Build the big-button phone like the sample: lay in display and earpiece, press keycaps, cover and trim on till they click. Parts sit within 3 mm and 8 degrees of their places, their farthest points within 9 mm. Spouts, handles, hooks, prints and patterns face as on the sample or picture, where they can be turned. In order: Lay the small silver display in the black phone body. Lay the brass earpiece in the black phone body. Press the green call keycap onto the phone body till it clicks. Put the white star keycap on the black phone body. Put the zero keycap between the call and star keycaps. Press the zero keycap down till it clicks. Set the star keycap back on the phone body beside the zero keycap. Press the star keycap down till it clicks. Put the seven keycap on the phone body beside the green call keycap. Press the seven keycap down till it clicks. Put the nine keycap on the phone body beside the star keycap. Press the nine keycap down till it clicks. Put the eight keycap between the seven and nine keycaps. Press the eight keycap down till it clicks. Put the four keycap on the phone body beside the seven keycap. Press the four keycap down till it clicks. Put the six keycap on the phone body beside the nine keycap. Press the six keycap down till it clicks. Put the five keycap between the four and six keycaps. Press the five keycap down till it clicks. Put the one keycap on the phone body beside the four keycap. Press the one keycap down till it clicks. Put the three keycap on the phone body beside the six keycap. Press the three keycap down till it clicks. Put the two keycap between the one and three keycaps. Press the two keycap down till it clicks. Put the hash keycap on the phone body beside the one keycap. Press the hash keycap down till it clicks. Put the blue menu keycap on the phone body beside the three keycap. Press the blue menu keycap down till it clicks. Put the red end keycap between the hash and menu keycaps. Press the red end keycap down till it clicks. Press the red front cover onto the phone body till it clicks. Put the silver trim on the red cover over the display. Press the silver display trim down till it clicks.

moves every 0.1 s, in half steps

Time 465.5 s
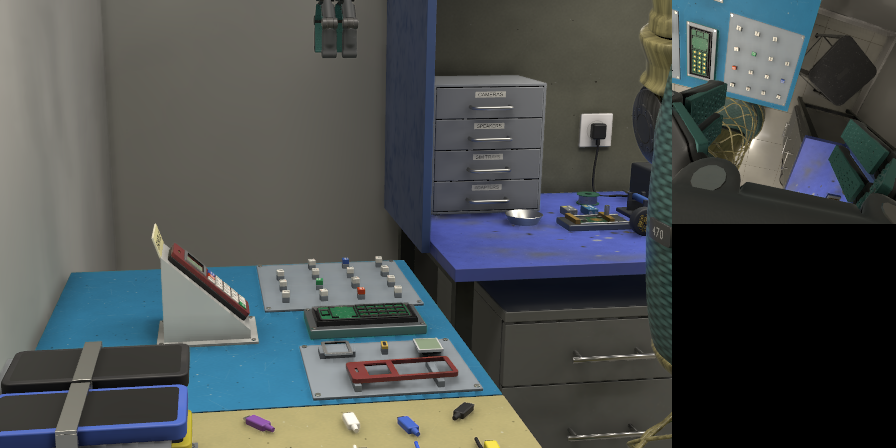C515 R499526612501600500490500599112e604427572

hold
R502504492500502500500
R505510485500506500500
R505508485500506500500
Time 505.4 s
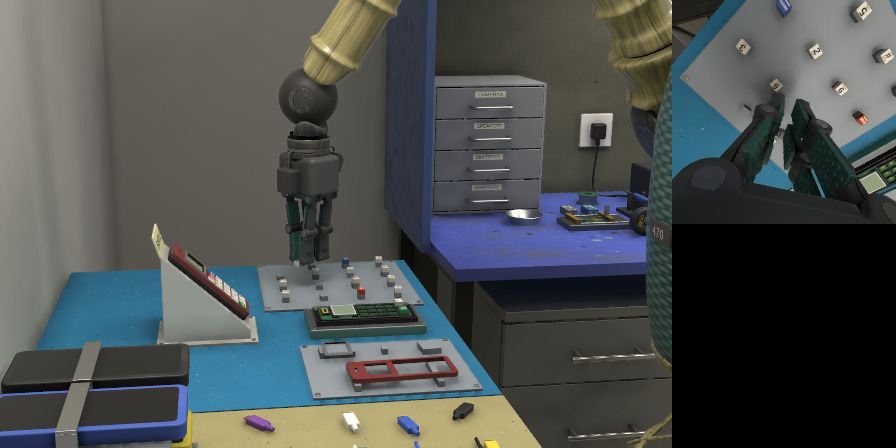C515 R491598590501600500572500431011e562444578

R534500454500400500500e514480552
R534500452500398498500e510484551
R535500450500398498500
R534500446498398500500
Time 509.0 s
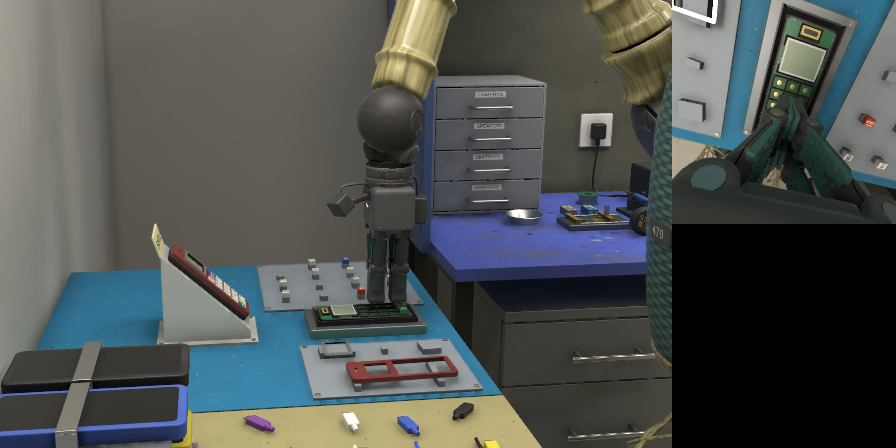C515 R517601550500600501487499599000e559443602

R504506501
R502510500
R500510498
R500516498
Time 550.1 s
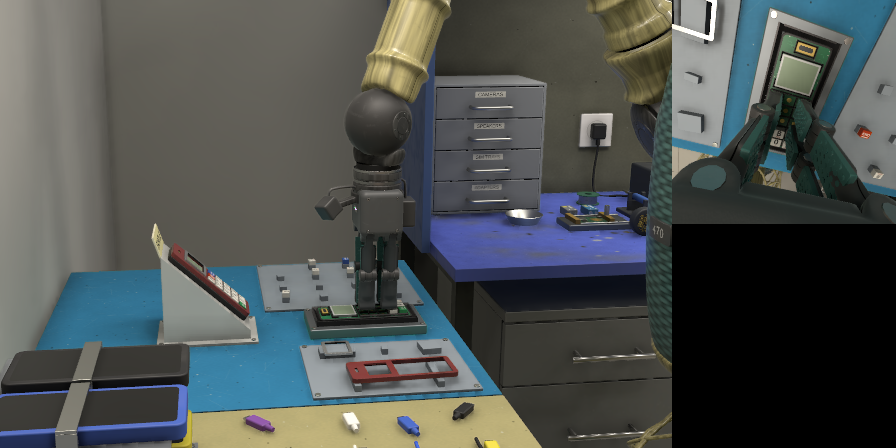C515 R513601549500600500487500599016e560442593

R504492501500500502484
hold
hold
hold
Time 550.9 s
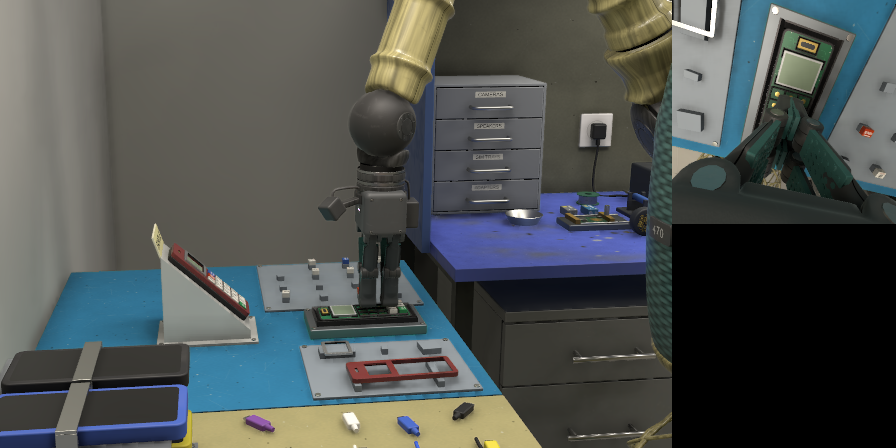C515 R514602549500600500487500599000e561442592

R500516500
R500530500
R500534500
hold
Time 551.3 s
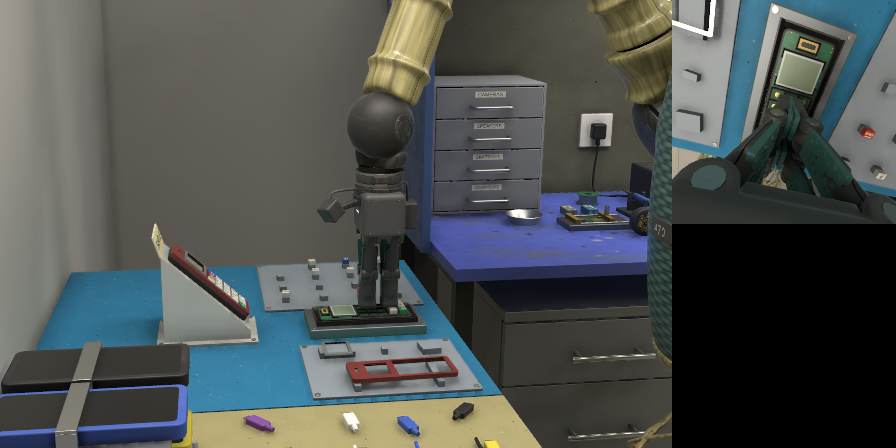C515 R514602549501600500487500599000e560442592

R502534502
hold
hold
R502516500
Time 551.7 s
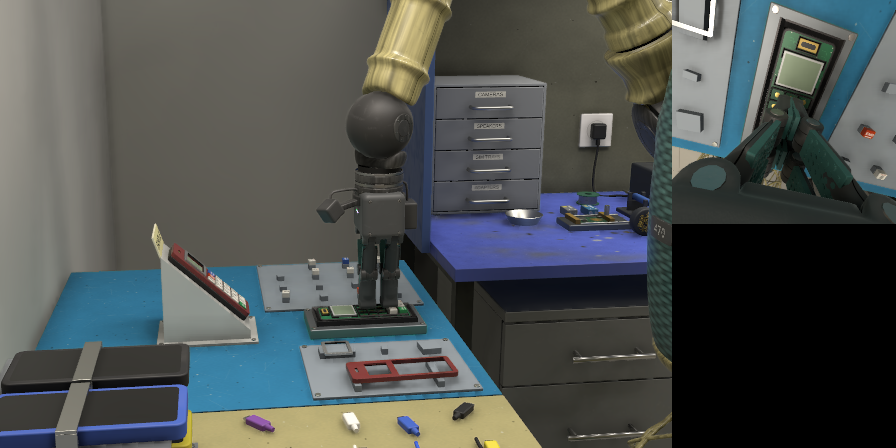C515 R514602549501600500487500599000e559443593

R502500500
R502490500
R501484504502502500515
R500482518500514500500e511488515
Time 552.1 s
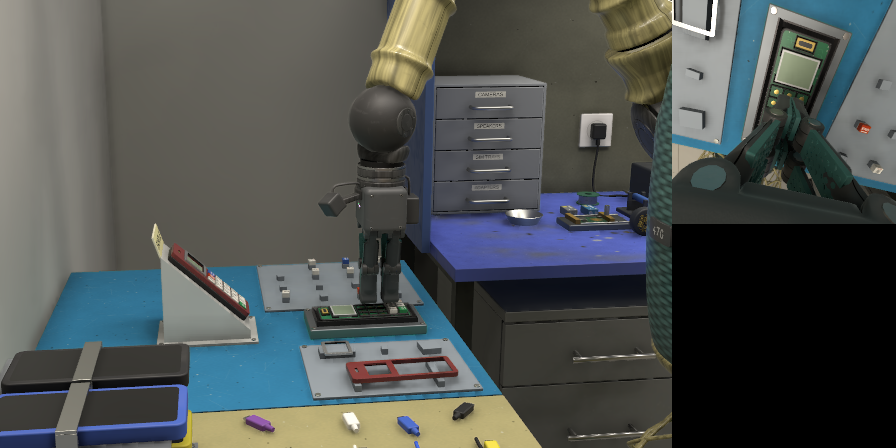C515 R514600550500600501489499599006e562441592

R499486535500528500500e517486516
R501492553500546500500e523484507
R503496564500564502500e527484497
R504498570502580502500
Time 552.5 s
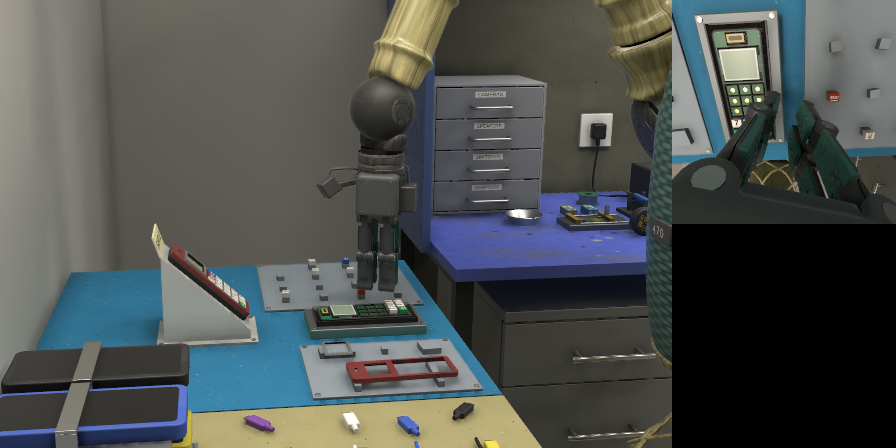C515 R514598562499600500529500596021e567438595

R507500573502592500500
R506498571502596502500
R510500571502598502500
R510500570502598500500
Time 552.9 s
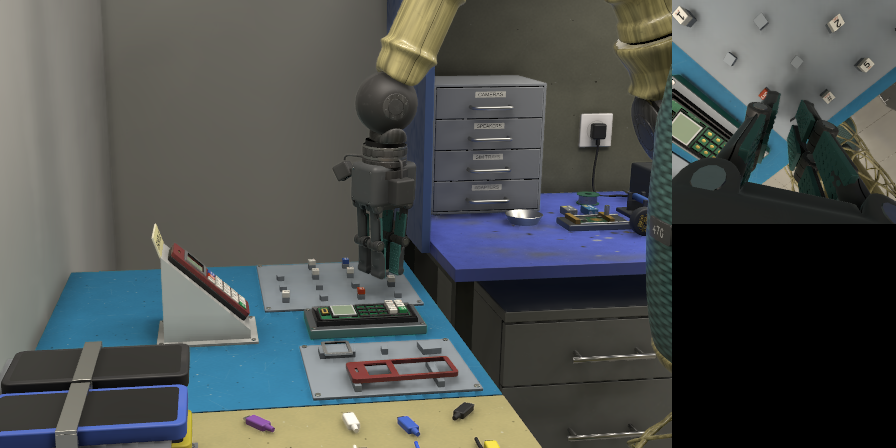C515 R516598578499600502586500551021e573435588

R510500568502598500500
R513500566502598500500e512500464
R514500562504596501500e508504463
R514500560504598499500e504508460
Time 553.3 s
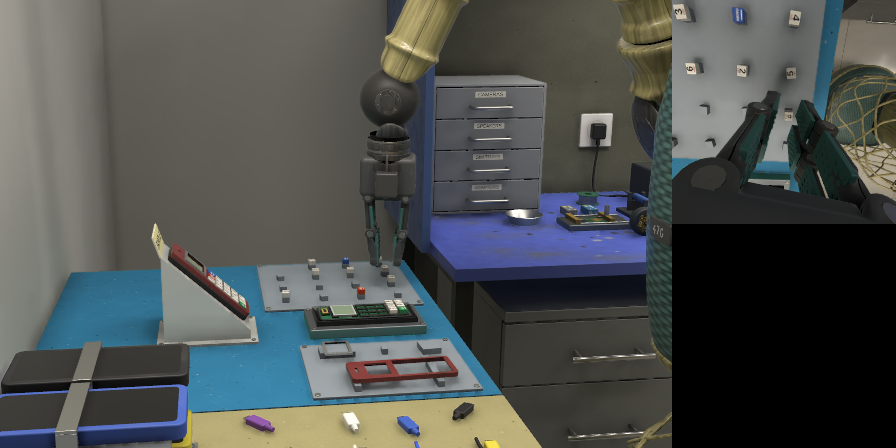C515 R519598592501600503598500479021e576435581

R512500560502598498500e499512455
R511500557502598498500e493514456
R509500555502596498500e489518457
R507502553502592498500e482520459
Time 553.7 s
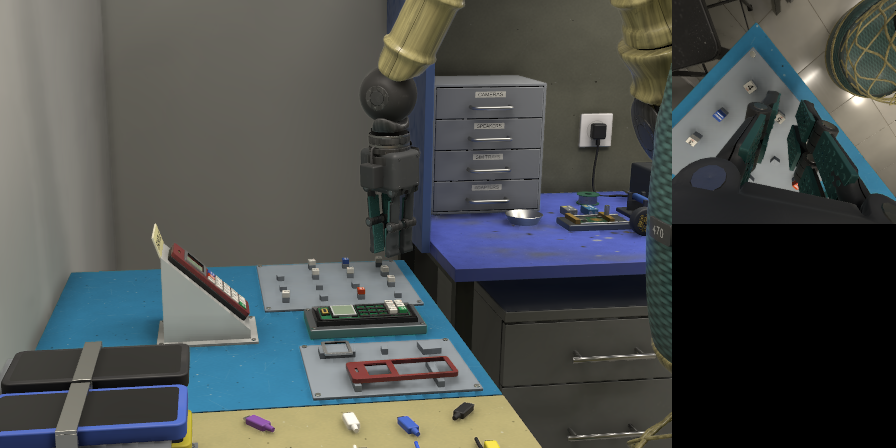C515 R522598605505600502557499418021e575438573

R508504551502588498500
R505508544502572498500
R503510533502558500500e478514499
R502510519500538500500e485502521
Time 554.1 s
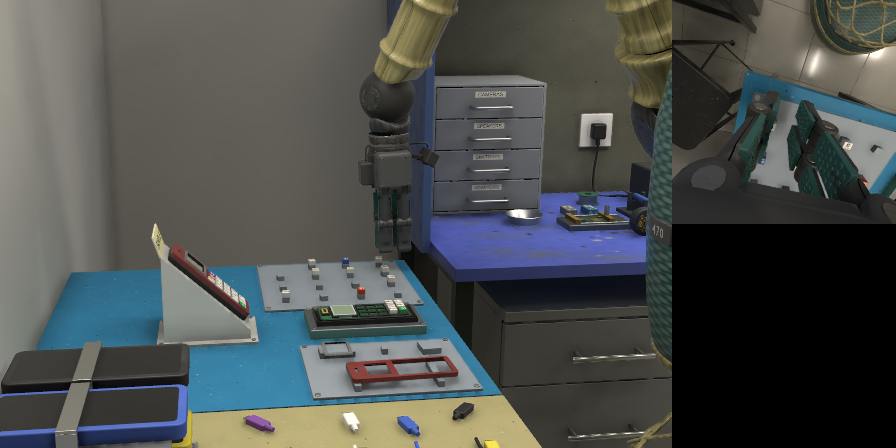C515 R523600613506600500509499400021e569441570

R500508508500522500500e489502516
R500504502500510500500e493502503
Re498502498
R502500500502500500500
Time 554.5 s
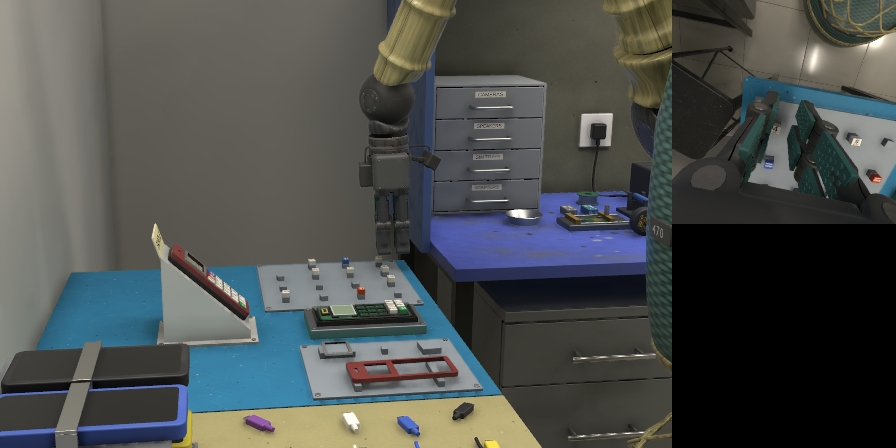C515 R522601614506600499502499400021e568442572

hold
R500502500
R498510502
R497518505
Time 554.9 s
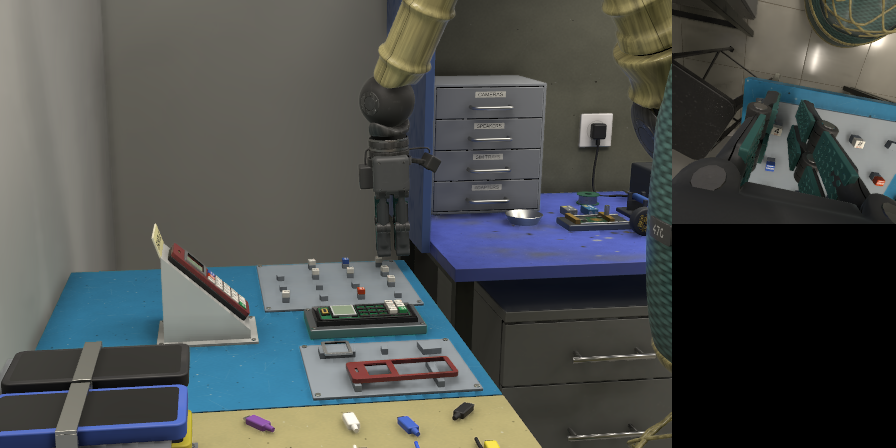C515 R522602614506600500502500400021e567442571

R497516504
R498510500
R500504498
hold
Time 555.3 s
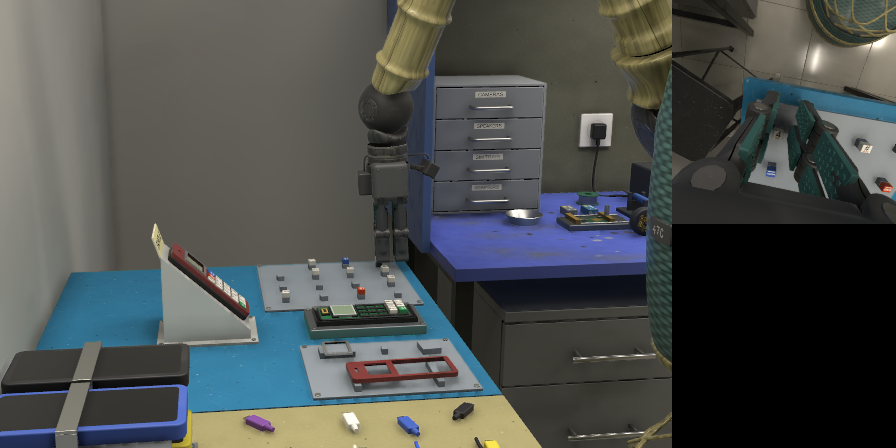C515 R522604615506600500502500400021e564443573

hold
R500500500500500500485
hold
hold
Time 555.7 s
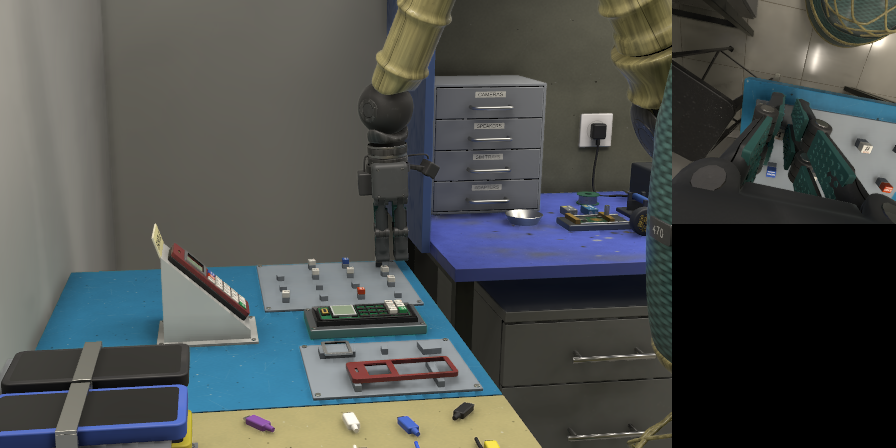C515 R522604615506600500502500400011e564443573

hold
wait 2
R500492500
R500484498500498500500e516490501
R500476490500486500500e525486499
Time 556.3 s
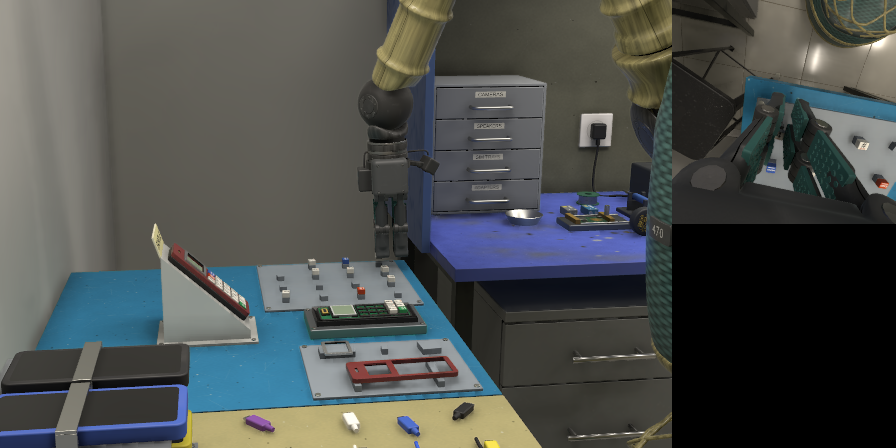C515 R522602614506600500504500400011e566442573

R499472477500472500500e533484490
R496476460500454500500e533484490
R493484445500438500500
R490494439498420500500
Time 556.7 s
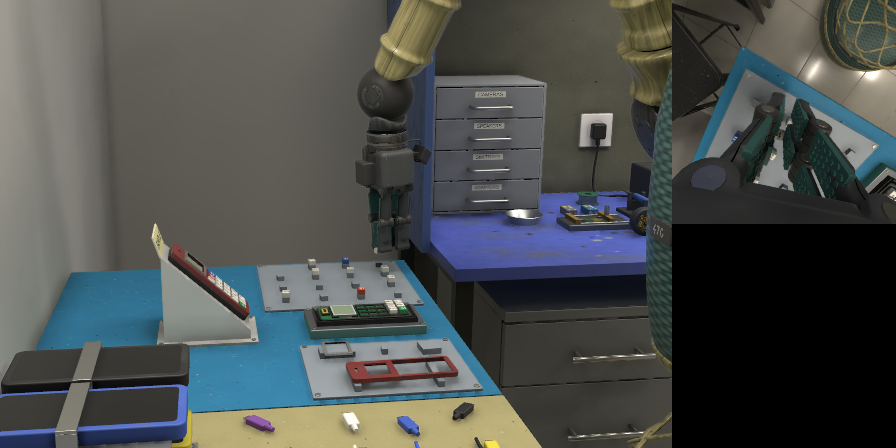C515 R521598605505600503543500410011e573439571

R490498439498408500500
R488500440500404500500
R486500438500402500500
R487498434498402500500e502490537
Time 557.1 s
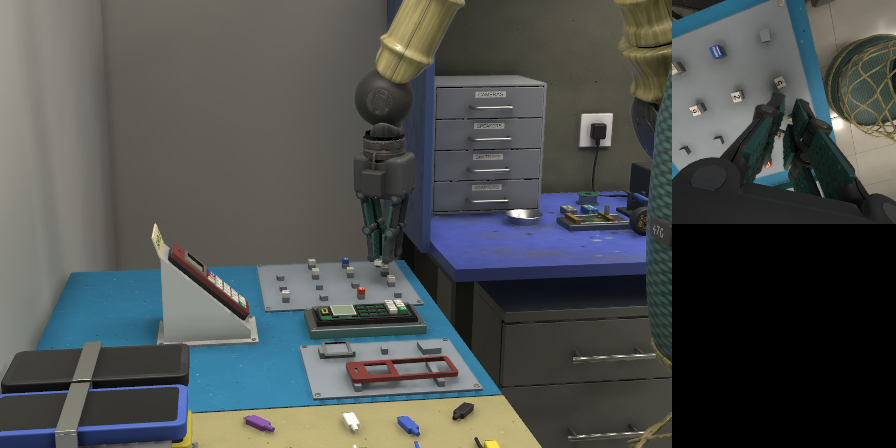C515 R518598591503600506593500462011e576437574

R485500434498404500500e498492540
R486500432498402500500
R486500430500402500500
R486500428500404500500
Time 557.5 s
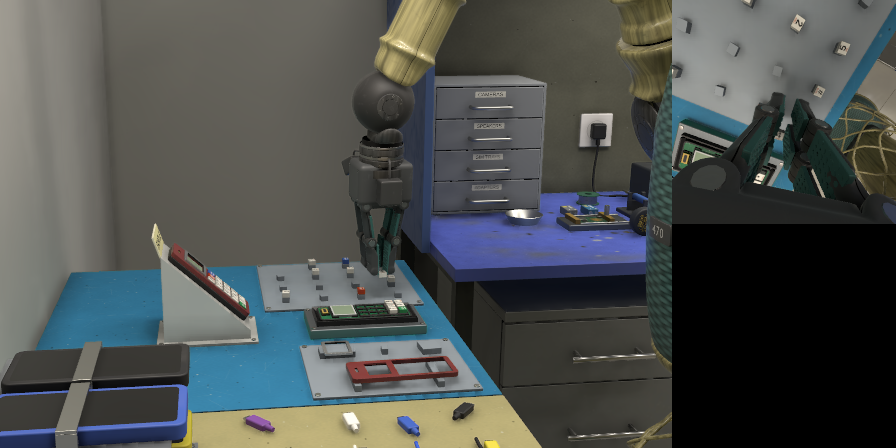C515 R515598576498600506593499536011e575435580

R487500426498402500500
R487500424498402500500
R489500424498404500500e470510539
R492500421500408500500e466514538
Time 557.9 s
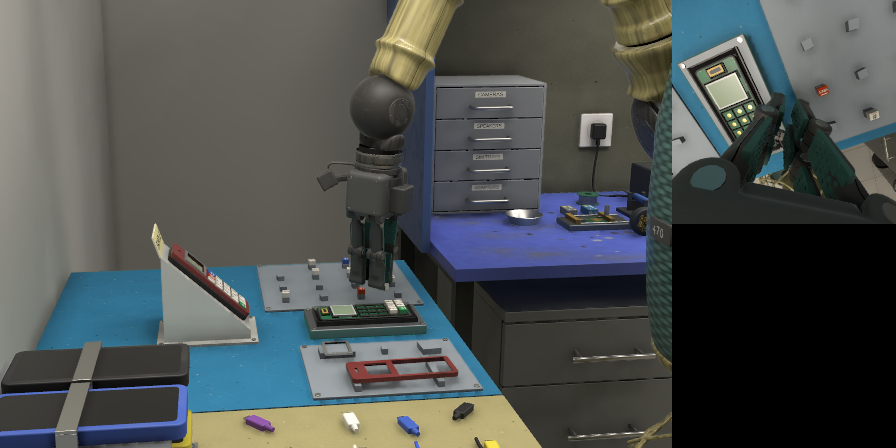C515 R512598559495600503544499590011e571437586

R493502425500414500500e463516531
R493504435498428500500e465518521
R496508450498442500500e468518518
R501508467498460500500
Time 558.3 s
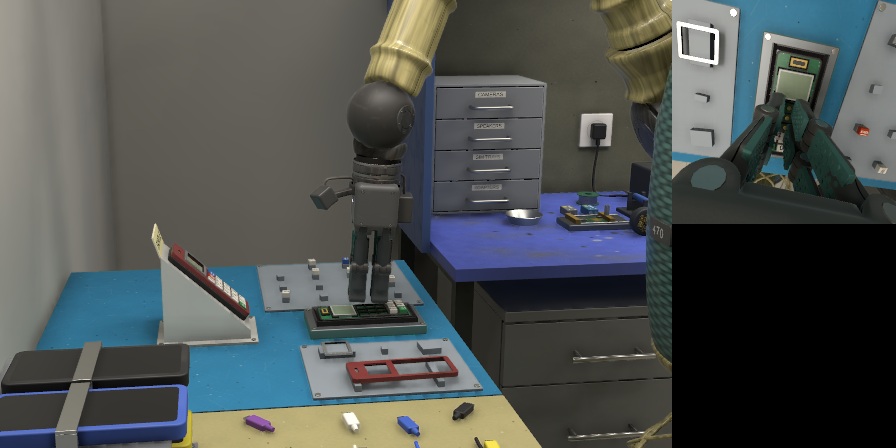C515 R510599547495600501494499600011e563440591

R501508484500478500500
R499504494500490500500
hold
hold
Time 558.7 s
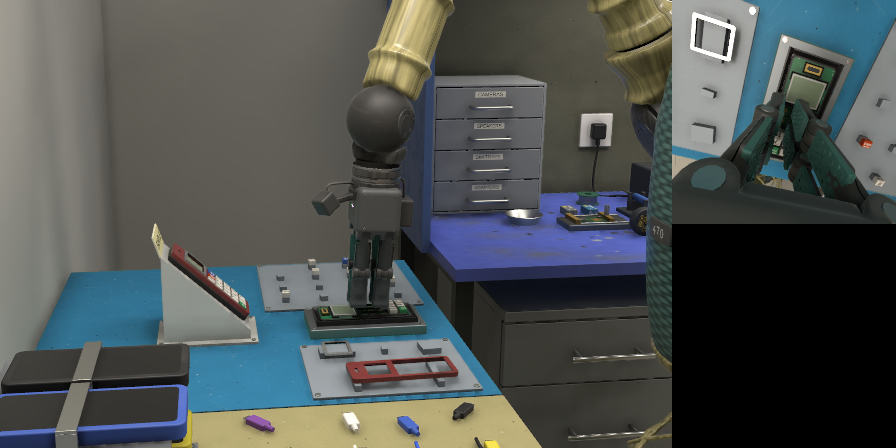C515 R510600545495600500486499599011e561442592

hold
R502506500
R502510500
R502510502
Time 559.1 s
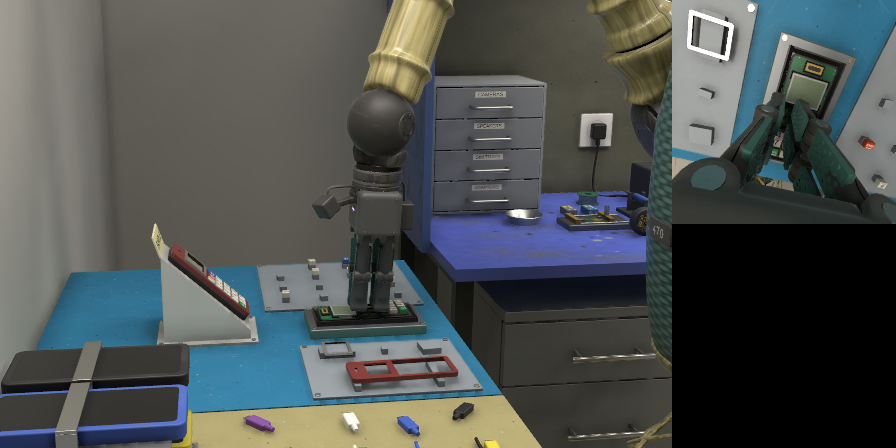C515 R510601545495600500487499599011e561442591

R500508502
R500504500
hold
hold
hold
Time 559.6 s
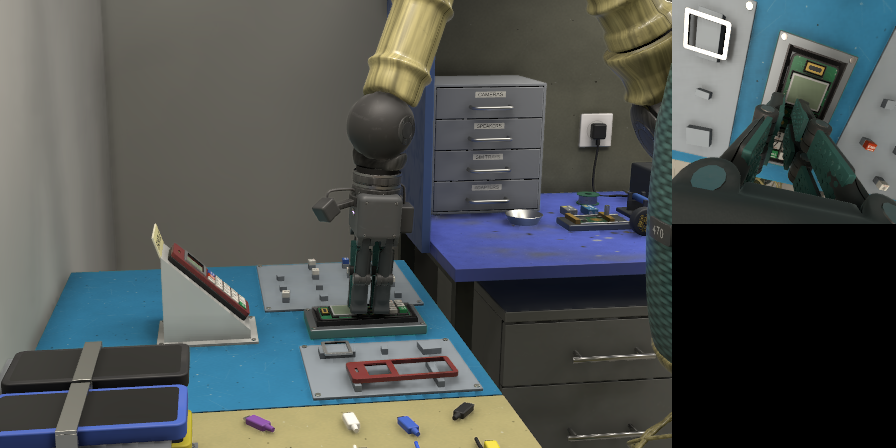C515 R510602545495600500487499599011e560443590

R500500500500498500510
R500500500500498500505
R500500500500500500500
hold
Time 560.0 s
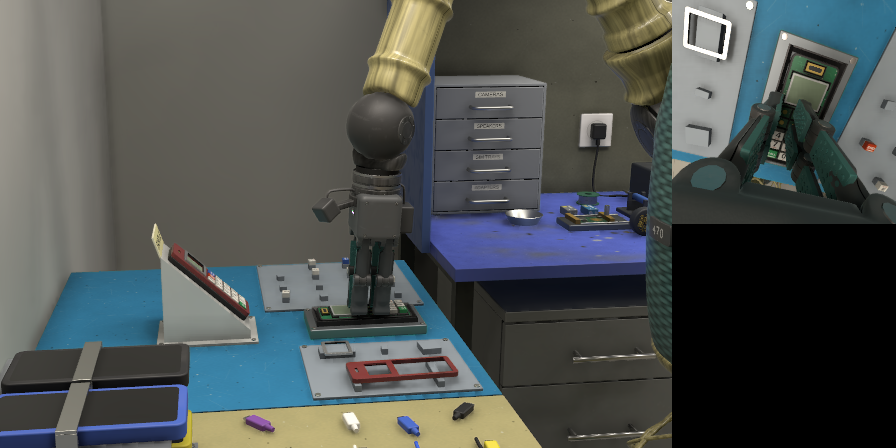C515 R510602546495600500486499599016e560443591

R502496500500500498500
R502492500502500492500
R502490500502502490484
hold
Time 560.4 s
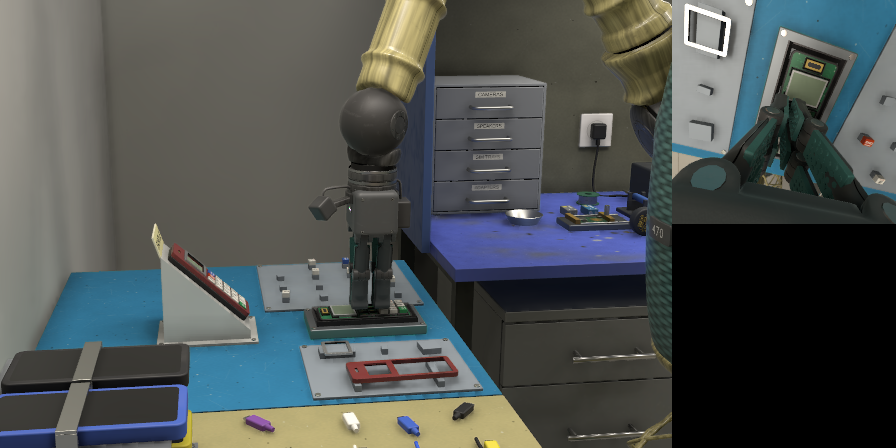C515 R511601546500600501487499599000e559443594

hold
hold
R500502500
R502508500
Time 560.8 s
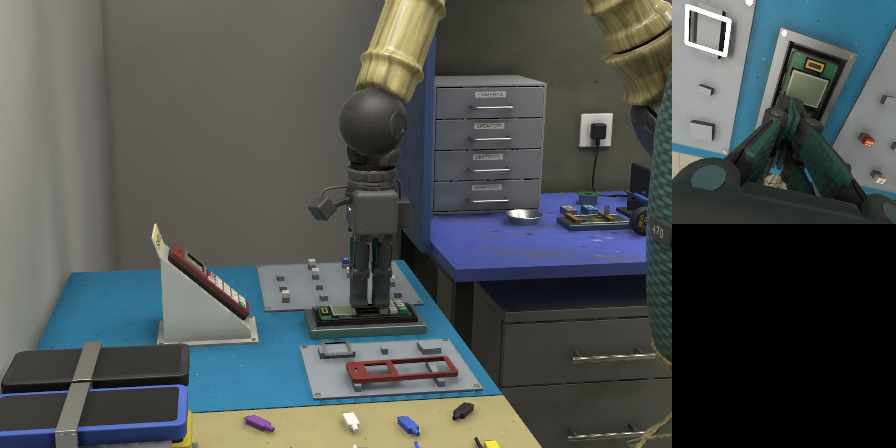C515 R511601546500600501487499599000e558443594

R502510500
R502510500
R500516500
R500530500
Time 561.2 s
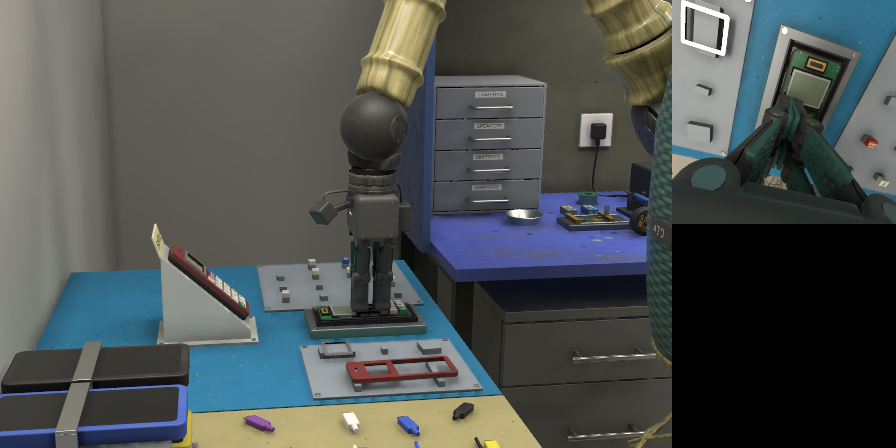C515 R511602546500600501487499599000e557444593

R500534500
R500534500
hold
hold
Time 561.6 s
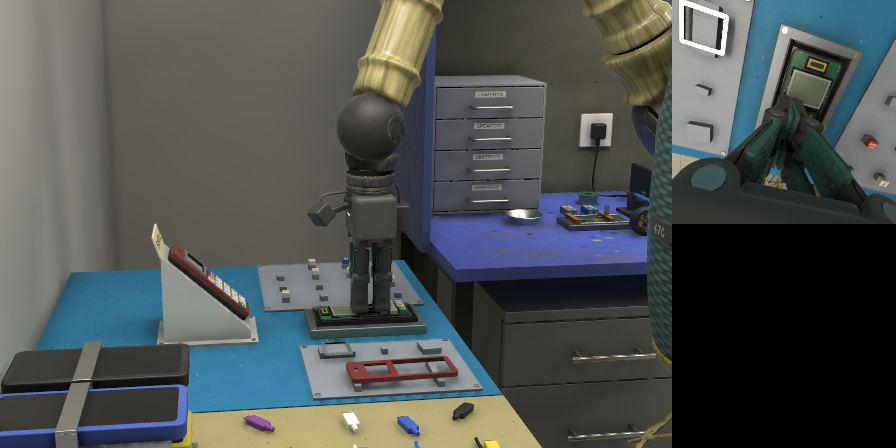C515 R511602546501600501487499599000e556445594

R502516500
R502500500
R502490500
R499484504500500502515
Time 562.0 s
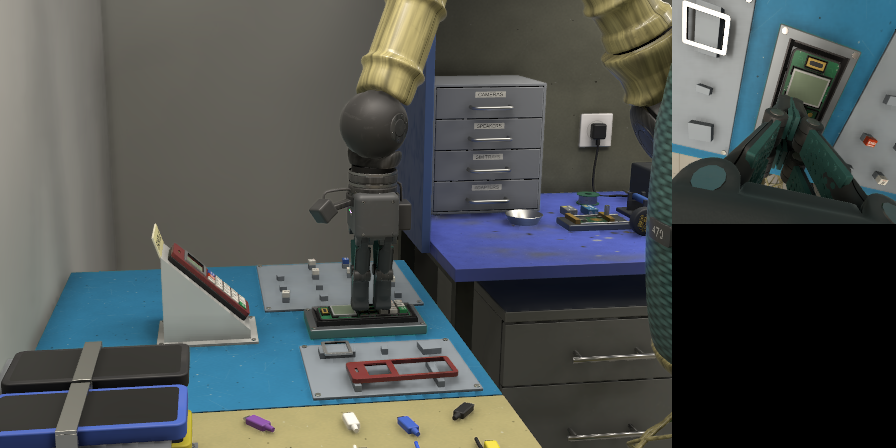C515 R511601546500600501487499599000e558444593

R489482522
R476486546e498496549
R465492568500500502500e493500562
R460496584
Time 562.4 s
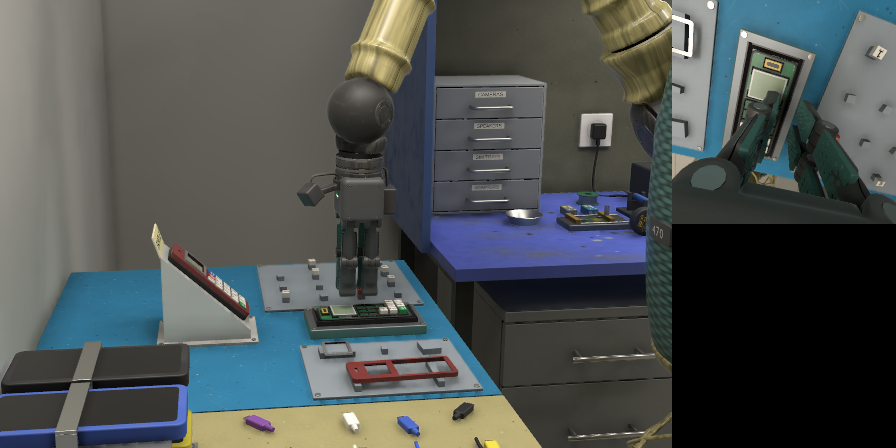C515 R505598558499600500487500599021e559443603

R459498590
R457500587502500502500
R457502587
R457500589502500502500e496512569
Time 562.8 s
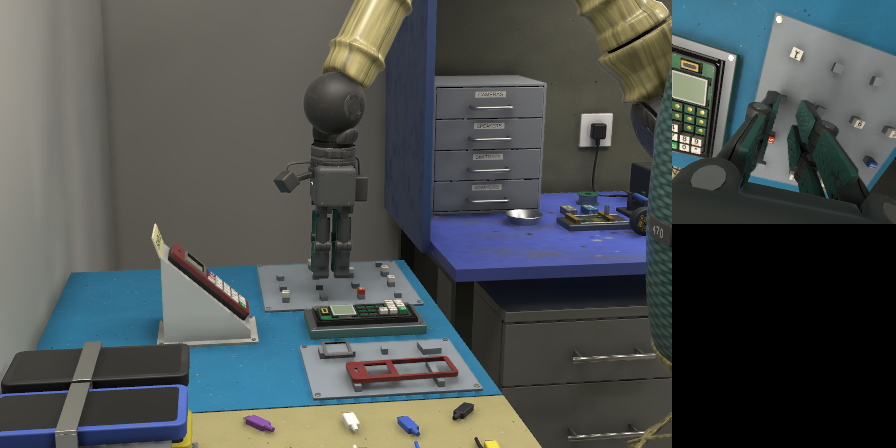C515 R496598577498600500487500599021e557444618

R459500590499500504500
R459502588
R465504572502500502500
R472508555
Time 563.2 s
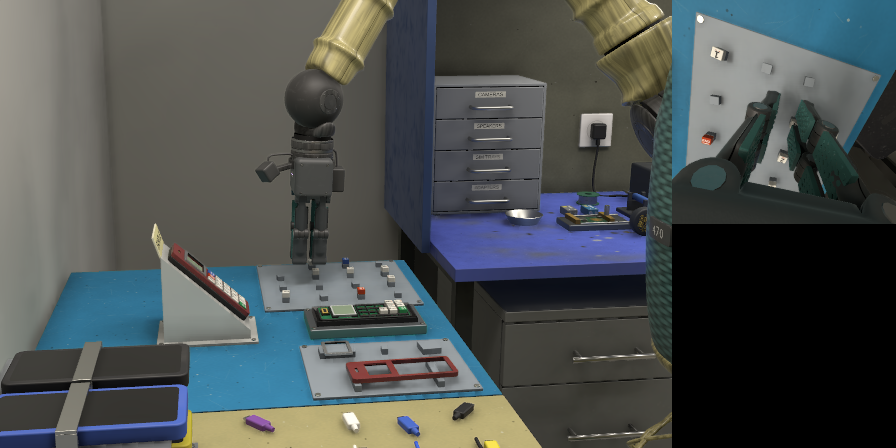C515 R488599595496600499487500599021e557448633

R483510533502500502500
R492510517
R497504505
hold
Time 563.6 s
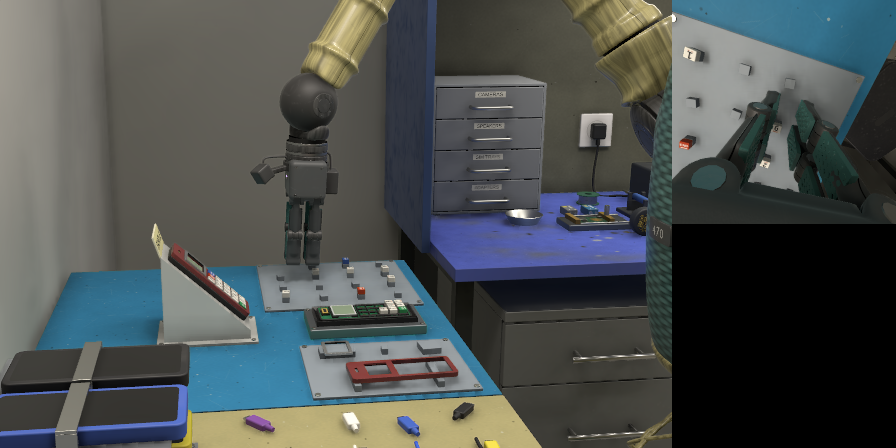C515 R486601599495600500487500599021e556449635

hold
hold
R503510496
R503520495
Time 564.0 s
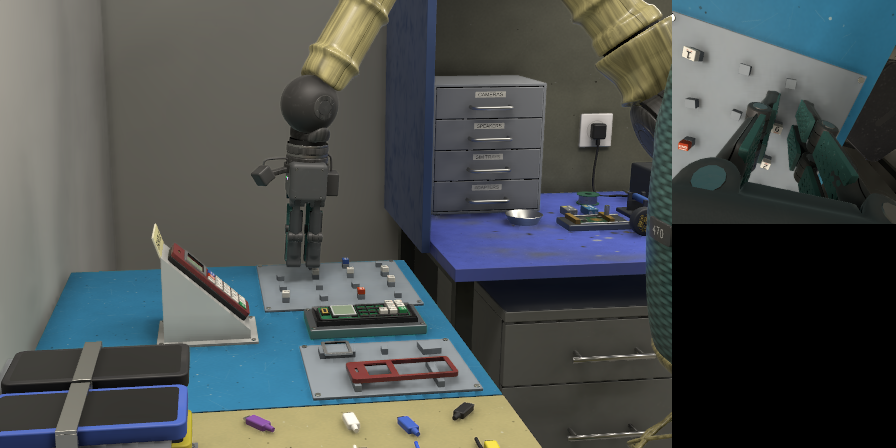C515 R487602598495600500487499599021e555449634

R503518496
R502512498
hold
hold
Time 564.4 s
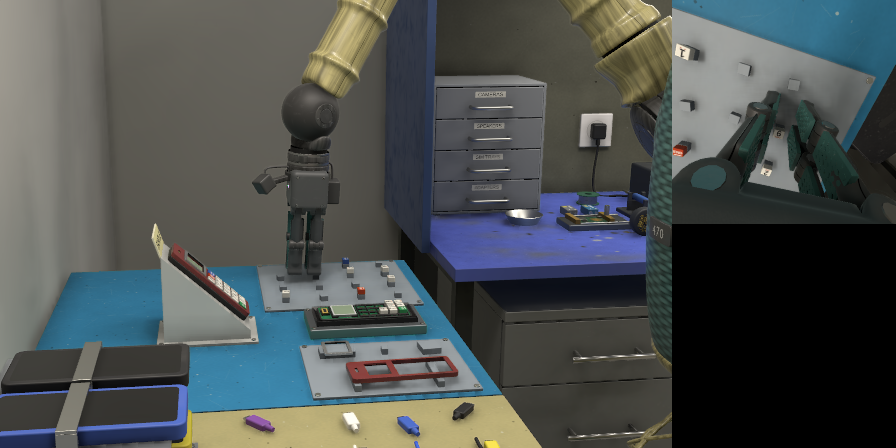C515 R487604598495600500487499599021e554451633

R500500500500500502485
R500500500
hold
hold
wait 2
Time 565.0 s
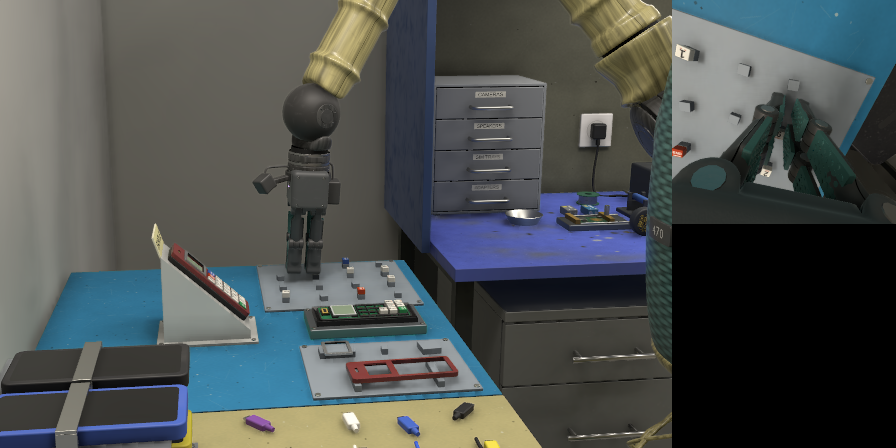C515 R487604598494600500487500599011e554450633

R500492500
R501484496
R508474483e514488501
R517470467e519482490
